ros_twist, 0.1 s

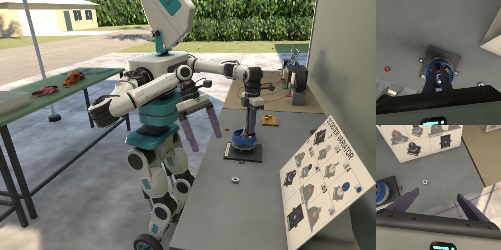R 449 -353 189, 41 -11 -91, -27 -96 0, 126. L 529 -36 114, 0 0 -100, 67 -75 0, 13. Base. Camera 781 -1136 625, -43 81 -40, 89 45 -3

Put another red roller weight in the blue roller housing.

right_twist: {linear: {x: 0.000, y: 0.000, z: 0.000}, angular: {x: 0.00, y: 0.00, z: 0.00}}
right_gripper: {position: 0.126}
left_twist: {linear: {x: 0.002, y: 0.003, z: -0.025}, angular: {x: 0.00, y: 0.00, z: 0.00}}
left_gripper: {position: 0.000}
cmd_vel: {linear: {x: 0.000, y: 0.000}, angular: {z: 0.00}}
